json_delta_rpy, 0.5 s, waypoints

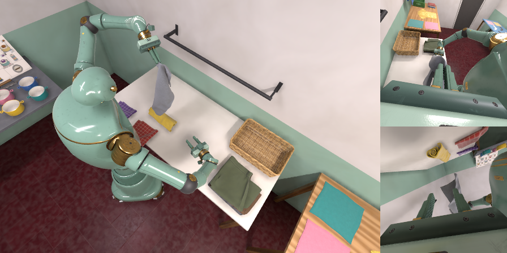R 422 -226 193, 0 98 -18, -100 1 8, 45. L 402 94 611, 0 -85 -53, -100 -1 1, 6. Base. Camera 48 -636 1288, 34 39 -86, 82 -58 6

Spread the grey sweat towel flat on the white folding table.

{"right": {"position": {"x": -0.6, "y": 0.0, "z": -1.0}, "rotation": {"roll": -0.1, "pitch": 0.1, "yaw": -0.1}}, "left": {"position": {"x": -0.1, "y": -0.6, "z": 0.1}, "grip": 0.07}, "base": {"forward": -9.5, "left": -91.7, "turn_left": 5.0}}
